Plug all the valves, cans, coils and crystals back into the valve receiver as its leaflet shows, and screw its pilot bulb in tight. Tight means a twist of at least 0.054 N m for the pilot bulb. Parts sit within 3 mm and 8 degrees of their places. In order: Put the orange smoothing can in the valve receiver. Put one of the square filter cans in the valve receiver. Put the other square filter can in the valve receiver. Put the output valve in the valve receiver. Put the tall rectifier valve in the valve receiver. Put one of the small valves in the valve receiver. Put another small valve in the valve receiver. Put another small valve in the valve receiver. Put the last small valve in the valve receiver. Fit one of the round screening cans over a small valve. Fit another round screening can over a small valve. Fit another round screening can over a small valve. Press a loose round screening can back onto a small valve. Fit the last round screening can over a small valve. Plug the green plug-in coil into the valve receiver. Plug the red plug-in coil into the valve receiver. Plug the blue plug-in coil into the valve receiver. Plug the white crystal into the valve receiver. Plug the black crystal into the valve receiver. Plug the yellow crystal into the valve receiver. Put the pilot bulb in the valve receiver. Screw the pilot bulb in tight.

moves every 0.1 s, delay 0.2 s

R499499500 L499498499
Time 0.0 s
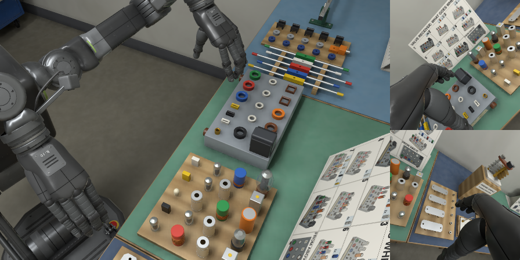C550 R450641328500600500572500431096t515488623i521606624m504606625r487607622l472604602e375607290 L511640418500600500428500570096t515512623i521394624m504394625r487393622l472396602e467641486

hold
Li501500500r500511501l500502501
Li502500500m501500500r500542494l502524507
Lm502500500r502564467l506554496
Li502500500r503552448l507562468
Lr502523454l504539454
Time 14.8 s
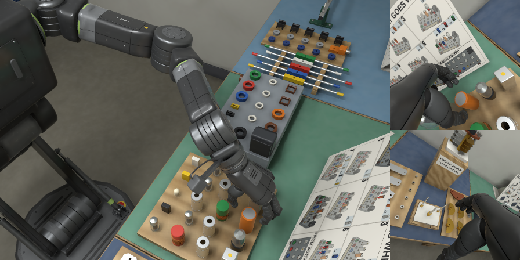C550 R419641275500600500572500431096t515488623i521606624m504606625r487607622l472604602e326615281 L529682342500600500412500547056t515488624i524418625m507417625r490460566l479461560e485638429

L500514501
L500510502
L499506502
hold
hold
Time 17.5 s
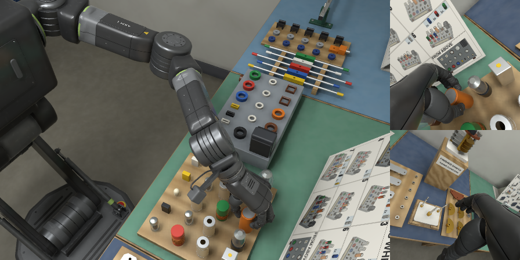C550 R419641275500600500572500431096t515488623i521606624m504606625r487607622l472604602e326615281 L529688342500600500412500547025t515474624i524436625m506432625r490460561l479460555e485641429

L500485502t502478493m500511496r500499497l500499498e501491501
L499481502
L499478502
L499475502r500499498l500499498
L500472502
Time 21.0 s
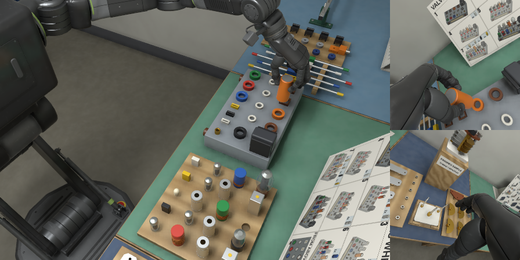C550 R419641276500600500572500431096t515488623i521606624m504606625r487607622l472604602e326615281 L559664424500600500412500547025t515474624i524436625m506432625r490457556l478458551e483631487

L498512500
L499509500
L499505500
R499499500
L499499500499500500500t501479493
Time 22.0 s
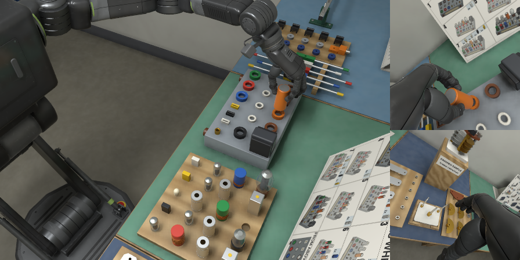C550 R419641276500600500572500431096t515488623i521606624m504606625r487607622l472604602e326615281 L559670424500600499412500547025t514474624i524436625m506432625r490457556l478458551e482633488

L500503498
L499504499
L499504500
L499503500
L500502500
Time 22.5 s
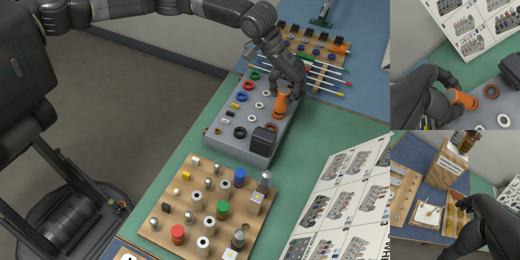C550 R419641276500600500572500431096t515488623i521606624m504606625r487607622l472604602e326615281 L559673423500600499412500547025t514474624i524436625m506432625r490457556l478458551e482634488

L499502500
L499502500
L499502500
L499503501
L499503501
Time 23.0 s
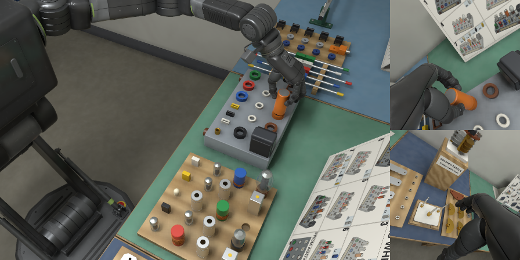C550 R419641276500600500572500431096t515488623i521606624m504606625r487607622l472604602e326615281 L559674423500600499412500547025t514474624i524436625m506432625r490457556l478458551e482635488

L499502501
L500502501
L500502501
L499502501
L499503500
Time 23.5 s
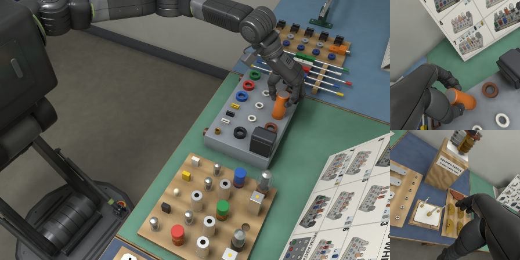C550 R419641276500600500572500431096t515488623i521606624m504606625r487607622l472604602e326615281 L559676423500600499412500547025t514474624i524436625m506432625r490457556l478458551e482635488

hold
L500503501
hold
hold
L500499501
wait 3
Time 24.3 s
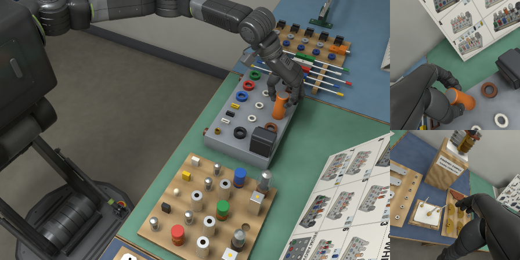C550 R419641276500600500572500431096t515488623i521606624m504606625r487607622l472604602e326615281 L559676423500600499412500547025t514474624i524436625m506432625r490457556l478458551e482635488

hold
Lt503478494i498511496
L501501502
L501502502
L500503502
L500504502
hold
L500505502
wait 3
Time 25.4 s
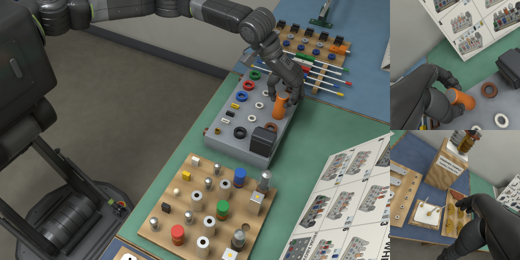C550 R419641276500600500572500431096t515488623i521606624m504606625r487607622l472604602e326615281 L559676423500600499412501547024t515474624i524436625m506433625r490457556l478458551e482636488

hold
L501502501
L501503502
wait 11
L500502502
hold
L500501502
hold
hold
L500500502
hold
hold
hold
hold
hold
hold
hold
hold
hold
L500499502
hold
L500498502
L500497502
hold
L500496502
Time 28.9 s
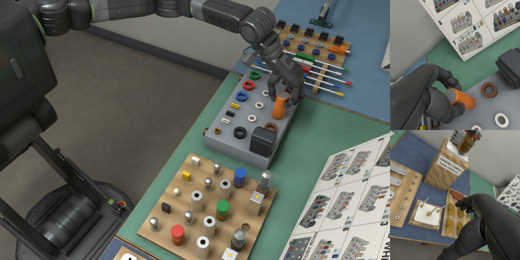C550 R419641276500600500572500431096t515488623i521606624m504606625r487607622l472604602e326615281 L559676423499600499412500547025t515474624i524436625m506432625r490457556l478458551e482635488

hold
hold
hold
hold
hold
hold
hold
L499499501500500500500
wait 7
Lt501485496i498508498m500508497
Lt500495499i499502499m500502499
Lt500501500i500499500m500499500
Lt500501500i500499500m500499500
Lt500502500i500499500m500499500
Lt500502500i500498500m500498500
Lt500506500i500492500m500494500r500501502l500501501
Lt500511500i500484499m500488500r500502504l500501504
Lt500509500i499486500m500491500r500501503l500501503
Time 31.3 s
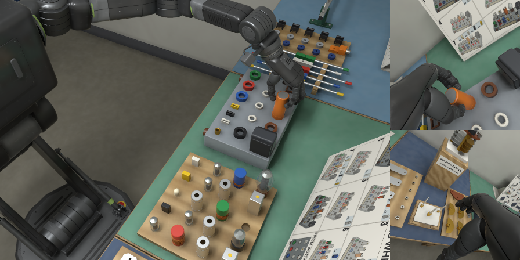C550 R419641276500600500572500431096t515488623i521606624m504606625r487607622l472604602e326615281 L559676423499600500412500547031t515477624i524433625m506429625r490457556l478458551e482635488

Li500493500m500495500r500501506l501501505
hold
Lr500500504l500500503
Li500501500r500500502l500500502
Lr500500502l501501502
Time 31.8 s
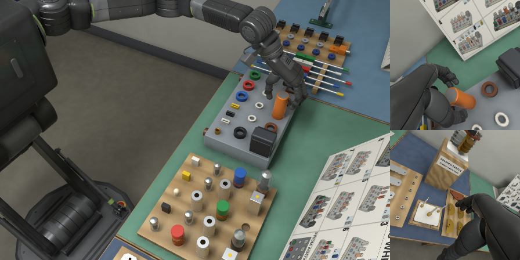C550 R419641276500600500572500431096t515488623i521606624m504606625r487607622l472604602e326615281 L559676423499600500412500547052t515486624i524419625m506419625r490459563l478460557e482635488

L499498500l501501502
L500493500
L500487501500499499500r500501501
L500483501
L499481500
L499477500
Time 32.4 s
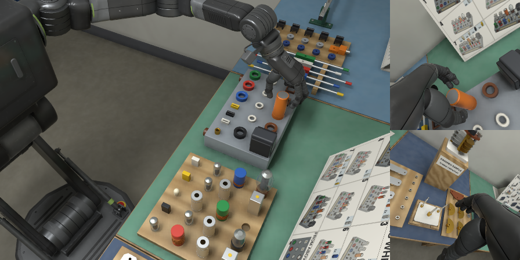C550 R419641276500600500572500431096t515488623i521606624m504606625r487607622l472604602e326615281 L559673423500600499412500547052t515487624i524420625m506419625r490460566l479461559e482634488

L499476500
L499478500
L499482500
L499489500
hold
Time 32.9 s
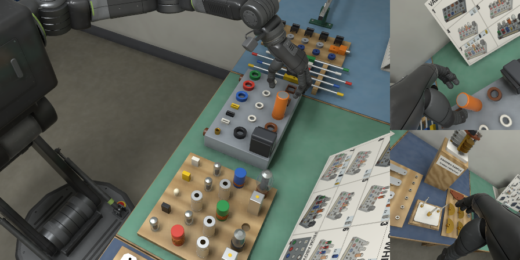C550 R419641276500600500572500431096t515488623i521606624m504606625r487607622l472604602e326615281 L559663423500600500411500546052t515487624i524420625m506419625r490460566l479461560e483631486

hold
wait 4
L499500500
hold
L499499500
hold
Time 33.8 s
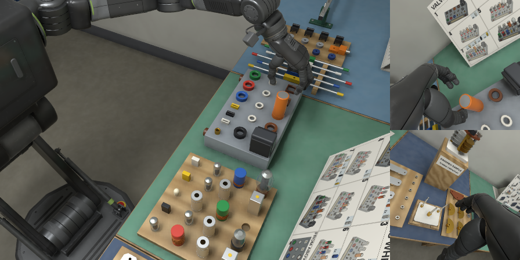C550 R419641276500600500572500431096t515488623i521606624m504606625r487607622l472604602e326615281 L559662423500600500411500546052t515487624i524420625m506419625r490460566l479461560e483631486

hold
L498499496i500501500m500502500
L495499489t500493500i499503500m500503500r500500499l500500499
L492499481t500497500i500503500r500499500l500499500
L490499475t500496500i500502500m500502500l500499500
L489499470t501488498i500507499m500507499r500500498l500500499
L486500466t500498500i500502500m500501500r500501500l500501500
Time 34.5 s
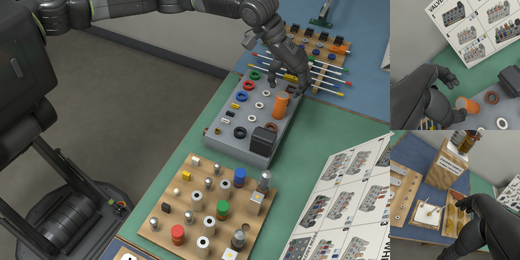C550 R419641276500600500572500431096t515488623i521606624m504606625r487607622l472604602e326615281 L557662418500600500411500546046t515483624i524422625m506422625r490460566l479461559e484632483

L484500461t501490498i499506499m500505499r500500499l500500499e507498480
L482500457t499506501i500498501m500498501r500500502l500500501
L481499453r500500501
L481500452
L481501452i500499500m500499500
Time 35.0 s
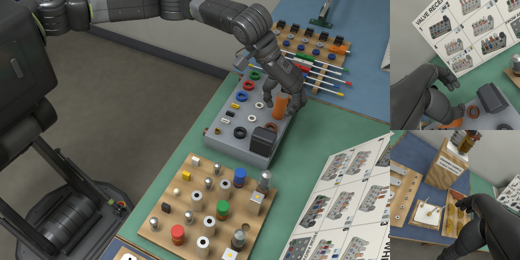C550 R419641276500600500572500431096t515488623i521606624m504606625r487607622l472604602e326615281 L550662399500600499411500546036t515477624i523426625m506426625r490460566l478461559e487632473

L482501453
L482501453
L481500452e502497462
L481500453e501496462
L481501454e499496461
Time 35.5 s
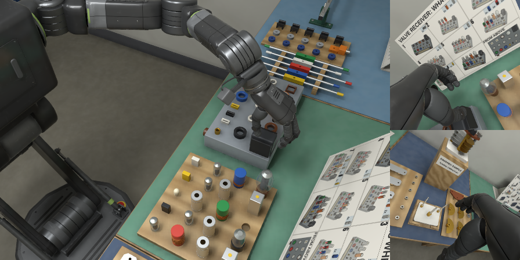C550 R419641276500600500572500431096t515488623i521606624m504606625r487607622l472604602e326615281 L542663375500600500411500546043t515482624i523424626m506424625r490460566l478461560e490632455

L481502454
L481500453
L481501454
L480501454
L481501455
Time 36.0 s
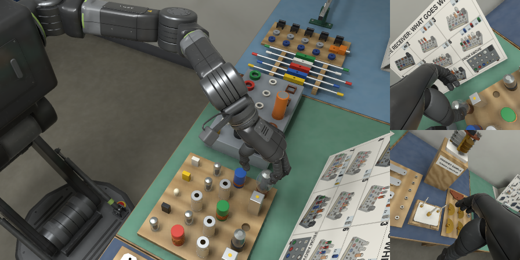C550 R419641275500600500572500431096t515488623i521606624m504606625r487607622l472604602e326615281 L533664352500600500411500546043t515482624i523424626m506424625r490460566l478461560e488631435

L482500455
L483504458
L483510462e481497462
L486518470e483501470
L489521477
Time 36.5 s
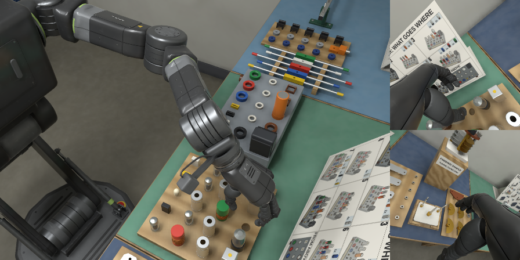C550 R419641275500600500572500431096t515488623i521606624m504606625r487607622l472604602e326614281 L524666329500600500411500547043t515482624i523424626m506424625r490460566l478461560e480630414

L492523485
L493521490
L495517494
L495513496
L497508498
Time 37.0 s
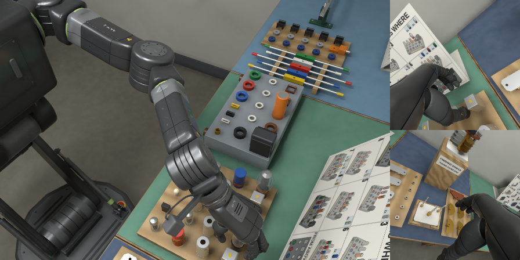C550 R419641275500600500572500431096t515488623i521606624m504606625r487607622l472604602e326614281 L519676319500600500411500546043t515482624i523424626m506424625r490460566l478461560e475633406

hold
hold
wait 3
L500498502
L501498503
hold
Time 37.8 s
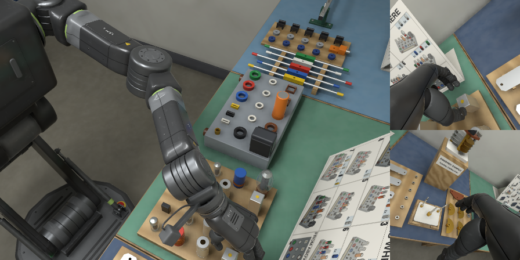C550 R419641275500600500572500431096t515488623i521606624m504606625r487607622l472604602e326614281 L518679318500600500411500546043t515482624i523424626m506424625r490460566l478461560e474634406

hold
hold
L499503501
L498507501
L498512502
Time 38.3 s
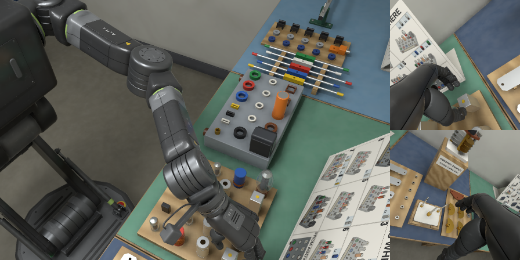C550 R419641275500600500572500431096t515488623i521606624m504606625r487607622l472604602e326614281 L519680318500600500411500546043t515482624i523424626m506424625r490460566l478461560e474634406

L498514502
L499515503
L499514502
L499512502
L499509501
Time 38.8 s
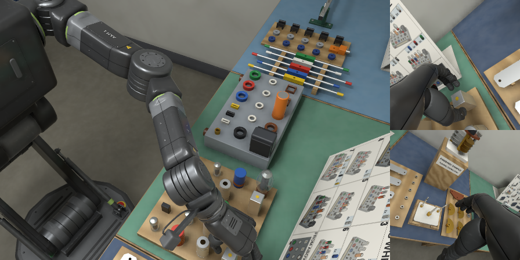C550 R419641275500600500572500431096t515488623i521606624m504606625r487607622l472604602e326614281 L518686318500600500411500546043t515482624i523424626m506424625r490460566l478461560e474638406

L499504501
hold
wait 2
L499499502t500494500i500506500m500505500
L498499503
Li500506500m500505500
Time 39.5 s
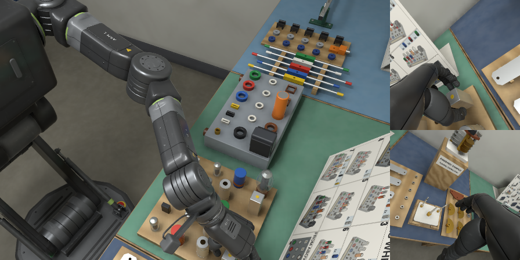C550 R419641275500600500572500431096t515488623i521606624m504606625r487607622l472604602e326614281 L518689318500600500411500546043t515482624i523424626m506424625r490460566l478461560e473640406

Lt500495500i500506500m500505500
Lt500496500i500506500m500505500
Lt500496500i500506500m500505500
Lt501500500i500501500m500505500
Lt500498499i500503499m500501499
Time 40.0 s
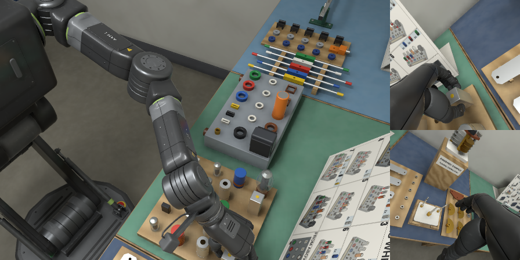C550 R419641275500600500572500431096t515488623i521606624m504606625r487607622l472604602e326614281 L518689319500600500411500546026t515474625i524434626m506432625r490460566l478461560e474640407

Lt501489497i499506498m500504498r500500499l501500499
Lt502480495i499510497m500507497r500500497l501500497
Lt502475492i498512496m499510496
Lt502477493r500500497
Li498513496m499510496r500500497l501500498
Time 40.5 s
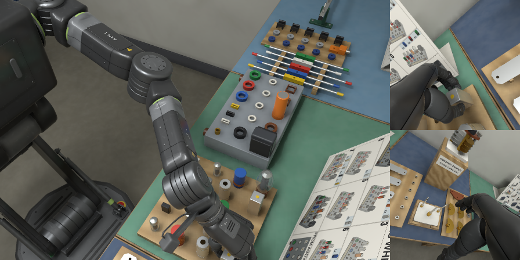C550 R419641275500600500572500431096t515488623i521606624m504606625r487607622l472604602e326614281 L518689319500600500411500546023t515473624i524435626m507434625r490460564l479461558e474640407

Ll501500498
Lr500500497l500500498
L500497502r500500497l500500498
L500494502
L499490502r500499497l500499498
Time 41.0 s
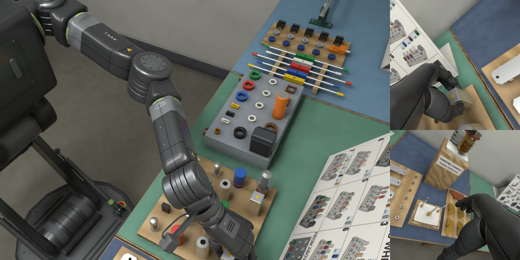C550 R419641275500600500572500431096t515488623i521606624m504606625r487607622l472604602e326614281 L518689319500600500411500546023t514473624i523435625m506434625r490460560l479461554e474640407

L499486502
L500483502
L500480501r500499499l500499499
L500477501
L499473501
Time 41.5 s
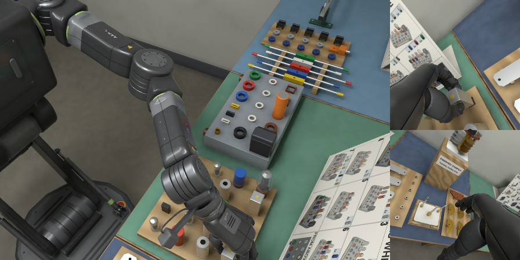C550 R419641275500600500572500431096t515488623i521606624m504606625r487607622l472604602e326614281 L518683319500600500411500546023t514473624i523435625m506434625r490459557l479460552e474637407

L499469501r499499499l500499499e502482498
L499466501
L500462502
L499459503
L502458509
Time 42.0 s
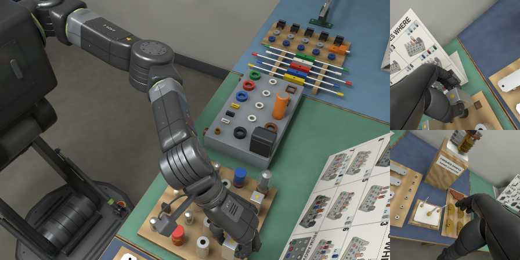C550 R419641275500600500572500431096t515488623i521606624m504606625r487607622l472604602e326615281 L517668319500600500411500546023t514473624i523435625m506434625r490458556l478458551e475629407

L506461519
L512468531
L516479541e520493535
L518490546
L519497548
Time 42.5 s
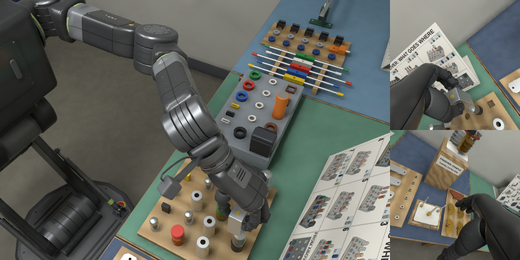C550 R419641275500600500572500431096t515488623i521606624m504606625r487607622l472604602e326615281 L521652329501600499411501546023t514473624i523435625m506435625r490458556l478458551e481622415

L519499547
L518499547
L518499547
L518499547
L519500547e506502538
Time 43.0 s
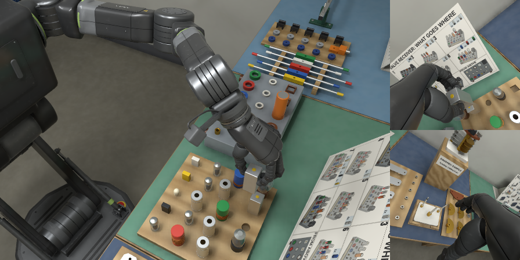C550 R419641275500600500572500431096t515488623i521606624m504606625r487607622l472604602e326615281 L531651351500600499411501547023t514473624i523435625m506435625r490458556l478458551e488625436

L519499545e504500536
L519498546e502500536
L518499547
L518498547
L519500547
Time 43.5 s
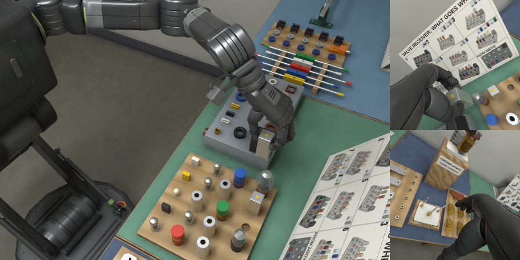C550 R419641275500600500572500431096t515488623i521606624m504606625r487607622l472604602e326614281 L540651374500600499411501546023t514473624i523435625m506435625r490458556l478458551e490627455

L520500547
L520499546
L518499546
L518498546
L517499547e494498528
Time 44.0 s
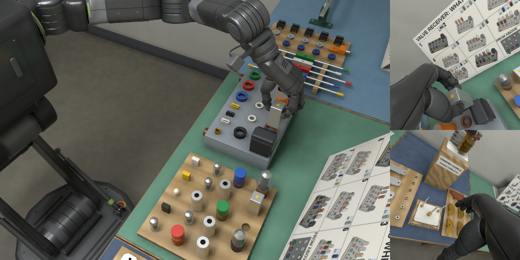C550 R419641276500600500572500431096t515488623i521606624m504606625r487607622l472604602e326614281 L550652396500600499411500547023t514473624i523435625m506435625r490458556l478458551e488628470

L517499547e493497526
L517499547
L517497546
L517500546
L517499544
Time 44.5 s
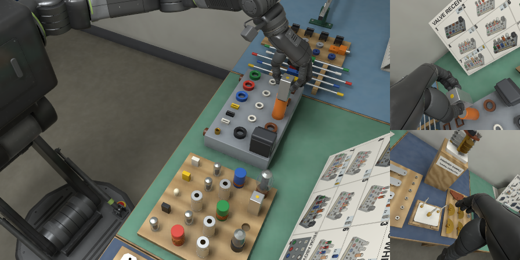C550 R419641276500600500572500431096t515488623i521606624m504606625r487607622l472604602e326614281 L558652419500600499411500547023t514473624i523436625m506435625r490458556l478458551e485628482

L515503541
L513508534
L510516525
L506522513
L502525505
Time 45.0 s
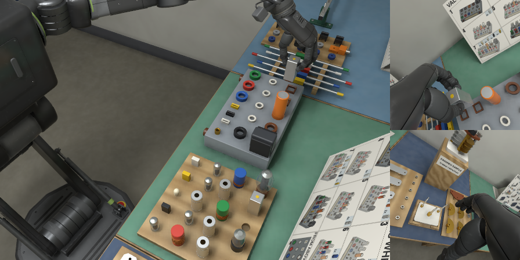C550 R419641276500600500572500431096t515488623i521606624m504606625r487607622l472604602e326614281 L566655437500600499411500547023t514473624i523436625m506435625r490458556l478458551e482629488

L499524501
L499522500
L499519499
L500515499
L500511500t503477493m500509497r500499500e499501502
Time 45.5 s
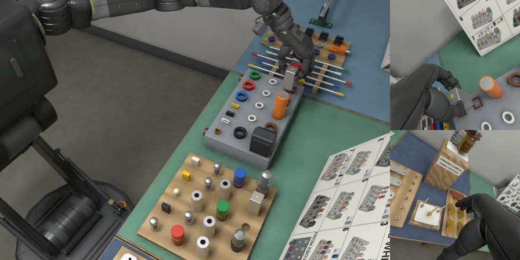C550 R419641276500600500572500431096t515488623i521606624m504606625r487607622l472604602e326614281 L566667438500600500411500546023t514473624i523436625m506435625r490458556l478458551e481633490

L499507500
L499503501
hold
hold
hold
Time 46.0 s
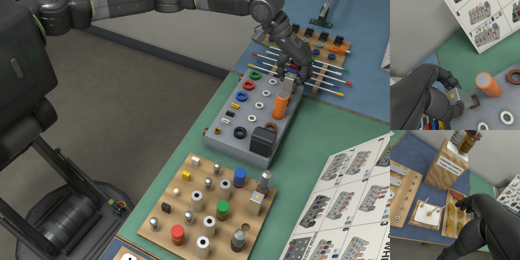C550 R419641276500600500572500431096t515488623i521606624m504606625r487607622l472604602e326615281 L567671438500600500411500547022t514472624i524435625m507434625r490457556l478458551e481634490

hold
hold
L499498499
hold
hold
L499499499
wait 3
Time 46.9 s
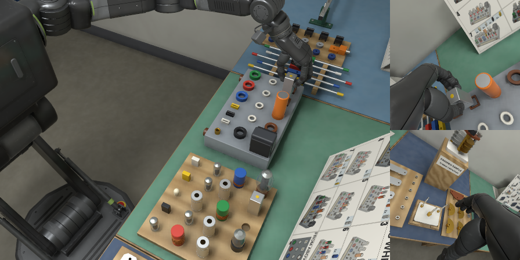C550 R419641276500600500572500431096t515488623i521606624m504606625r487607622l472604602e326615281 L567671438500600500411500546022t514472624i524435625m507434625r490457556l478458551e481634490

L499501500501499500500
L499503500501497499500
L500505499501496499500
L500505499501497499500
L500505499501498500500
L499505499
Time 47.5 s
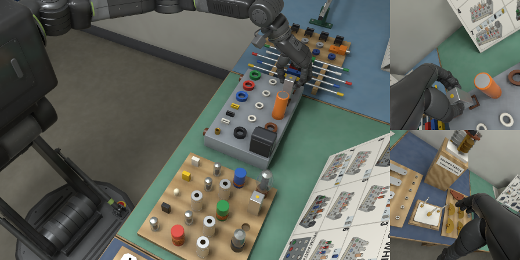C550 R419641276500600500572500431096t515488623i521606624m504606625r487607622l472604602e326615281 L567673437501600501410500543022t514472624i524435625m507434625r490457556l478458551e481634490

L499505500
L499505500
L499504500t504477492m499510496
L499503500
L499502500
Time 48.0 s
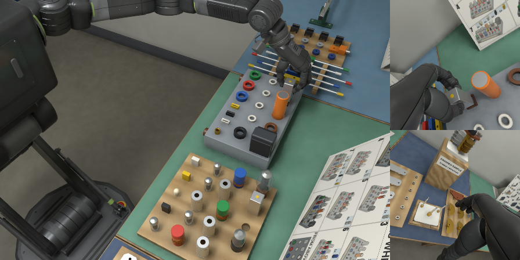C550 R419641276500600500572500431096t515488623i521606624m504606625r487607622l472604602e326615281 L567676437501600501409500542022t514472624i524435625m506434625r490457556l478458551e481635490

L499502501
L499503501
L499504501
L500505501
L500506502
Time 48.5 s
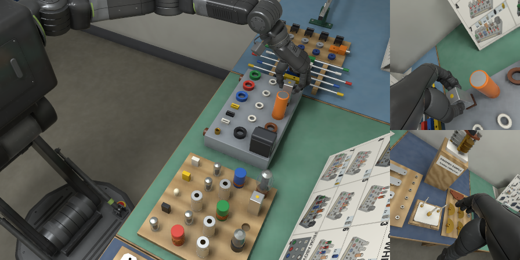C550 R419641276500600500572500431096t515488623i521606624m504606625r487607622l472604602e326615281 L567677437501600501409501542022t515472624i524435625m506435625r490457556l478458551e481636490

L500504501
L500505501
L500506501
L500499501500500500500
hold
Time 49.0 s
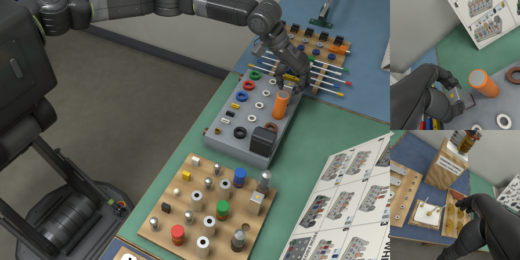C550 R419641276500600500572500431096t515488623i521606624m504606625r487607622l472604602e326615281 L567678437501600501409501542022t515472624i524435625m506435625r490457556l478458551e481636490

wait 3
L500500501
hold
L500499501
L500498501t502478493
hold
L500497501
hold
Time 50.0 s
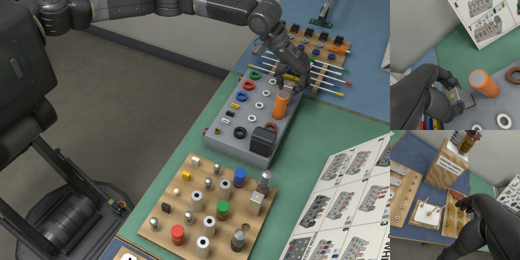C550 R419641276500600500572500431096t515488623i521606624m504606625r487607622l472604602e326615281 L567678437501600501409500542022t515472624i524435626m506434625r490457556l478458551e481636490

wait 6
Lt501486496i499508498m500506498
Lt500498500i500501500m500501500
Lt500501500i500499500m500499500
Lt500501500i500499500m500498500
Lt500501500i500498500
Lt500502500i500497500m500498500
Lt500507500i500492500m500493500r500501502l500501502
Lt500509500i500490500m500491500r500501504l500501503
Lr500503505l501502506
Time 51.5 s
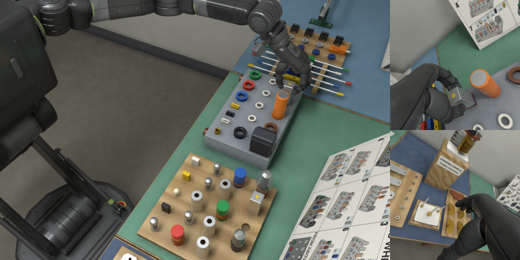C550 R419641276500600500572500431096t515488623i521606624m504606625r487607622l472604602e326615281 L567677437501600501409501542032t515477624i524430626m506430625r490458556l478458551e481636490

Lr500501506l501501504
Lt500501500l500500503
Lr500499503l500500502
Lr500500502
Lr500500502
